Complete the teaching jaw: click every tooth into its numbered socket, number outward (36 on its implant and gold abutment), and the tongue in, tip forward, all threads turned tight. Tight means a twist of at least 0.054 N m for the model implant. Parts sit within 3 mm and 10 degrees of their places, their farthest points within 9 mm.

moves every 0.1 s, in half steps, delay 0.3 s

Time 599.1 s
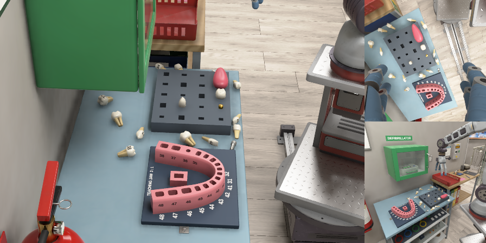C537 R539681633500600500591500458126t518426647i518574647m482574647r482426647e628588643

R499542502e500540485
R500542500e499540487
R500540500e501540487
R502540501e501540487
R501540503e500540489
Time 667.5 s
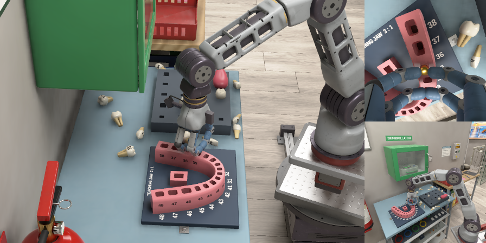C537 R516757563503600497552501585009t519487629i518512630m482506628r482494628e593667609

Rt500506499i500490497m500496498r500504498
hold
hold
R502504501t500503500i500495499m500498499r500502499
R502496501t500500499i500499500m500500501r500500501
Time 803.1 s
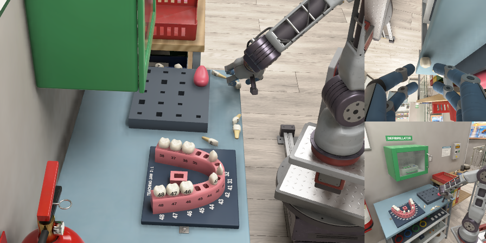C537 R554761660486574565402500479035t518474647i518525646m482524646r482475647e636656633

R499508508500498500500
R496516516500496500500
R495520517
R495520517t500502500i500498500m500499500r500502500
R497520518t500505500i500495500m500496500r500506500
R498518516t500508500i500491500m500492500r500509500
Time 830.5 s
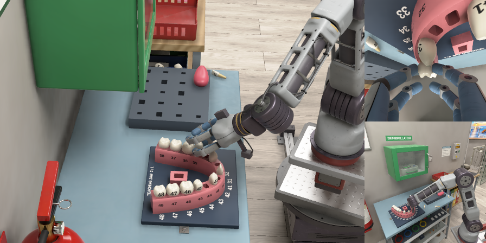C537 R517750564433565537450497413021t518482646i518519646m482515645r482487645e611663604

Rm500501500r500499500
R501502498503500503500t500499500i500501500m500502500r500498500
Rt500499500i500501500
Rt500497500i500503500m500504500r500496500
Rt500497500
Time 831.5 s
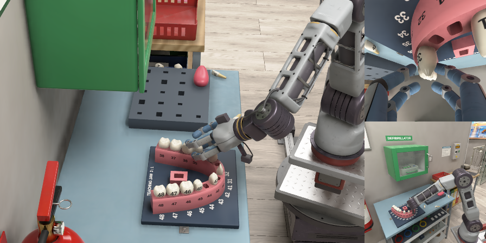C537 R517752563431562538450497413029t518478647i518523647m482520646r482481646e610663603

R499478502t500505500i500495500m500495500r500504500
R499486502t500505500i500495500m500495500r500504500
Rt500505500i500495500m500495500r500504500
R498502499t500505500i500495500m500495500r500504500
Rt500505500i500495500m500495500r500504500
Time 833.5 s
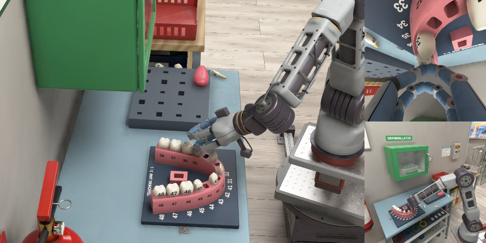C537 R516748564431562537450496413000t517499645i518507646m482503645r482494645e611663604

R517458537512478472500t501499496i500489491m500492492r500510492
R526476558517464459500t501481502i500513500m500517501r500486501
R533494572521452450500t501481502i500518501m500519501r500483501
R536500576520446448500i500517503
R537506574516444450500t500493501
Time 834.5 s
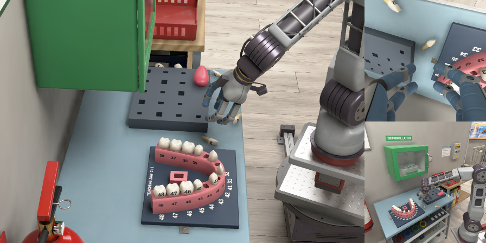C537 R531743590462591517526528407030t519477647i518523647m482523647r482477646e629656630

R543536570495436465500
R541552567493440469500
R536564558494446474500
R524562540494462482500
R513548521497480492500
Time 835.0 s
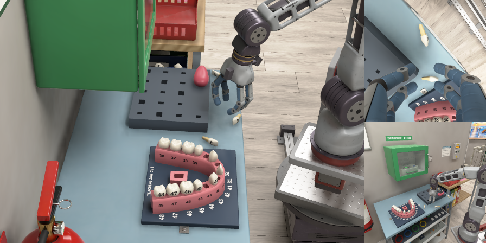C537 R543752608489599499578508438030t519477647i518523647m482523647r482477646e635656633

R505526509499492497500
hold
R500500500
hold
R500502500
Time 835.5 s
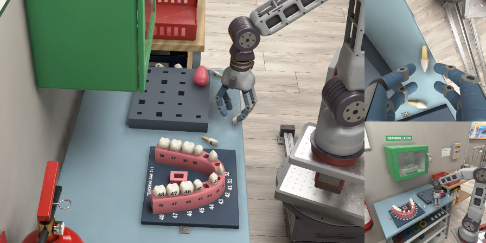C537 R547762614498600495588499453030t519477647i518523647m482523647r482477646e631656632

R498512499
R499522497
R499526497
R500526500t500502500i500498500m500498500r500501500
R500526500t500505500i500495500m500494500r500505500
R500524500t500508500i500491500m500491500r500508500
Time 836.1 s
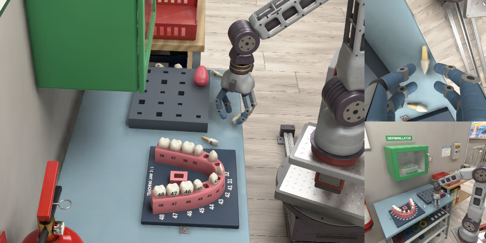C537 R546766614498600495588500453030t519477647i518523647m482523647r482477646e629656632

R500516500t500505500i500495500m500494500r500510500
Rt500505500i500495500m500494500r500505500
R500504500t500502500i500498500m500498500
Rt500503499i500495499m500495498r500502499
hold
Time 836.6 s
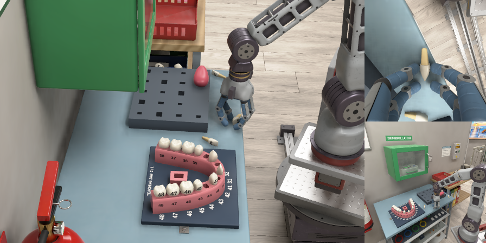C537 R546770614498600495588500453017t519484647i518516647m482515647r482486646e626656631

Rt500504499i500494499m500496499r500503499
hold
R500500500
R497496501
R493480501501502503500
R485460500502508505500
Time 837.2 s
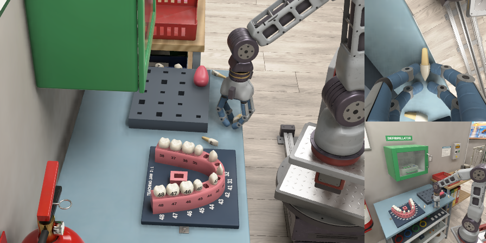C537 R546770614498600495588499453014t519485647i518516647m482510646r482489645e626657631

R460440498501522513500
R432430498499536523500
R410438497496546531500
R397454498494554536500
R388472499488558538500
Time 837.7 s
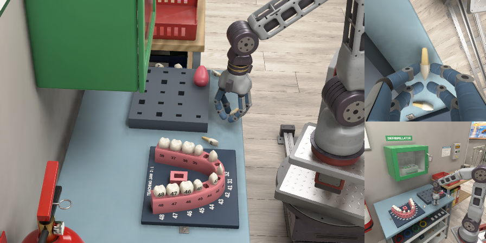C537 R540760614490599496582506443014t519485647i518516647m482510646r482489645e629656632

R385484500483558541500
R384492502480558544500
R389496501477554545500
R403498499475546539500
R418498500476538536500
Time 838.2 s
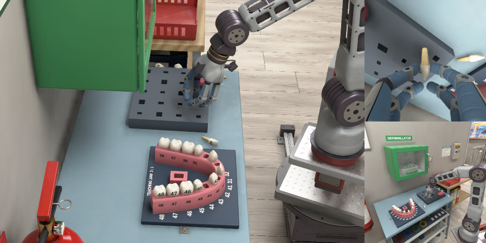C537 R510751613457590500539519410014t519485647i518515647m482510646r482489645e621657630

R435500501479530530500
R448502500482524523500
R465510501488516514500
R483520499494506508500
R496518500498502504500
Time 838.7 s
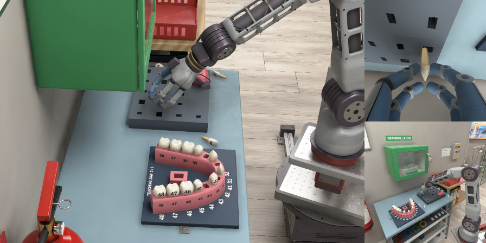C537 R487750613432573504498504400014t519485647i518515647m482510646r482489645e610659628

hold
hold
hold
R502504501499500502500
R504510502
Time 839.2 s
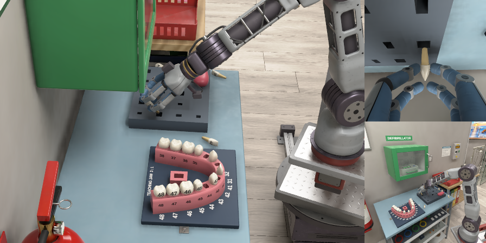C537 R483753613428570505493500400014t519485647i518515647m482510646r482489645e607660627

R506514500
R509516499
R509510499
R509504499
R511498500
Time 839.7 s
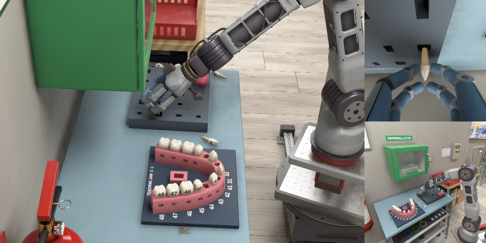C537 R484755614428569505493500400014t519485647i518515647m482510646r482489645e607660627

R513498501
R515494500
R518494499t500502499i500494498
R520494498
R520496498
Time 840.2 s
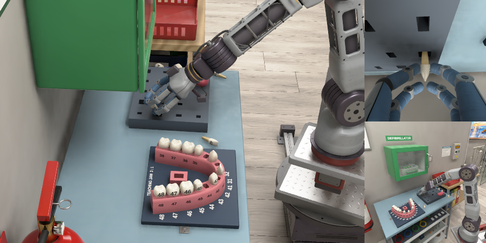C537 R487755614428569505493500400014t519485647i518515647m482510646r482489645e609659627

R513498499
hold
hold
hold
R501482498
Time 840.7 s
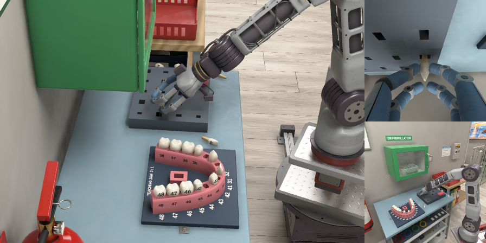C537 R491754613428569505493500400014t519485647i518514647m482510646r482489645e613658628

R501464498496502498500
R504460495482512497500
R510464491466524492500
R515464485453534489500
R517462479443542485500
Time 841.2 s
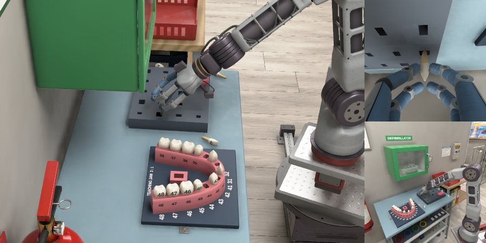C537 R491750613428570504491497400014t519485647i518514647m482510646r482489645e616658629

R521464476439550481500
R524470473436556478500
R527478472434560477500
R528484470435562473500
R528492468437562469500
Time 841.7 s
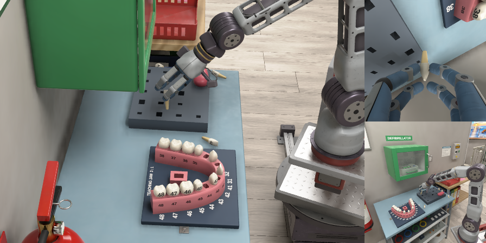C537 R496740608438578494453457423014t519485647i518514647m482510646r482489645e622657630

R530498465440562467500
R531498463443564465500
R533500462446564463500
R534502460448564459500
R533502457450566458500
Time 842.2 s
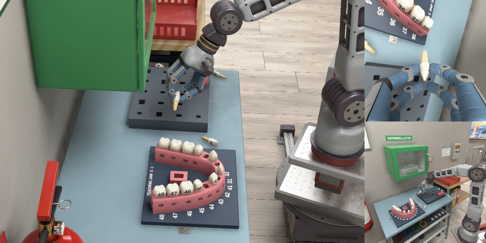C537 R505737598453586478413451493014t519485647i518514647m482510646r482489645e623657630

R531500457454566455500
R532500455457566452500
R530500454459566448500
R530498454461566447500
R528496453465566444500
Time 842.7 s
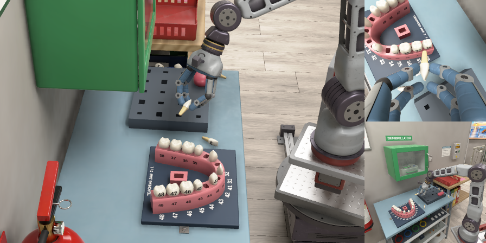C537 R514737587470588463420498561014t519485647i518514647m482510646r482489645e622657630

R527494451467564443500
R523494451471564440500
R522492453472562436500
R519494454475562435500
R517494455477560434500
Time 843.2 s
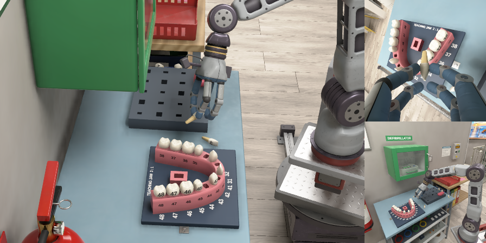C537 R523736573487584448481550585014t519485647i518514647m482510646r482489645e618657629

R515496454481558431500
R514496456482558428500
R511500457486556425500
R511504459489554426500
R509518463492548430500
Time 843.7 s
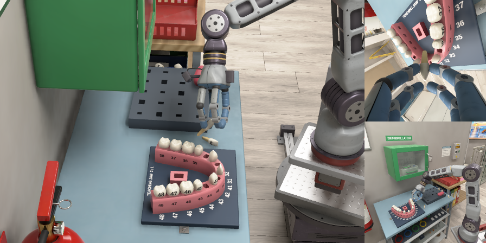C537 R528734561504575434559551562014t519485647i518514647m482510646r482489645e612659626

R507532468494540437500
R502544479496524457500
R501546492498510484500
R500532500
R501514503
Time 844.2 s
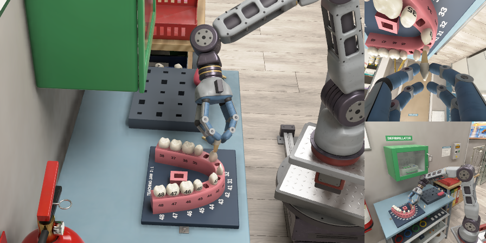C537 R531739550517564425597503524014t519485647i518514647m482510646r482489645e602662623

hold
hold
R500498500506496502500
R502500501511494505500
R502510501
